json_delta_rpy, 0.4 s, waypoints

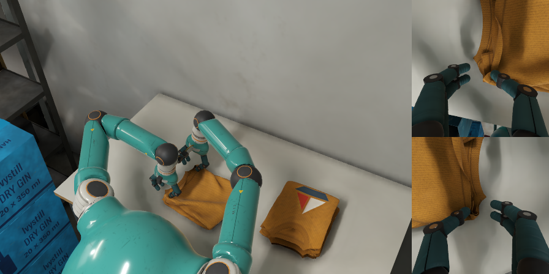R 512 212 44, -10 23 -97, -1 97 23, 36, tips 0 -27 145, 12 26 147, -12 26 147. L 361 212 44, 8 22 -97, 0 -97 -22, 36, tips 0 27 145, 12 -26 147, -12 -26 146. Camera -362 -589 1327, 55 46 -70, 60 -80 -5

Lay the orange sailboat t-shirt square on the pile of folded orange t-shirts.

{"right": {"position": {"x": -0.1, "y": 20.8, "z": 0.0}, "rotation": {"roll": 4.1, "pitch": 0.1, "yaw": -0.4}, "grip": 0.28, "thumb": {"thumb_x": 0.0, "thumb_y": -0.3, "thumb_z": 0.0}, "index": {"index_x": 0.0, "index_y": -0.1, "index_z": 0.1}, "middle": {"middle_x": 0.0, "middle_y": 0.1, "middle_z": 0.0}}, "left": {"position": {"x": -0.4, "y": 20.2, "z": -1.3}, "rotation": {"roll": 3.1, "pitch": -0.1, "yaw": 0.0}, "thumb": {"thumb_x": 0.0, "thumb_y": 0.4, "thumb_z": -0.1}, "index": {"index_x": 0.0, "index_y": -0.4, "index_z": -0.1}, "middle": {"middle_x": 0.0, "middle_y": 0.2, "middle_z": -0.1}}}
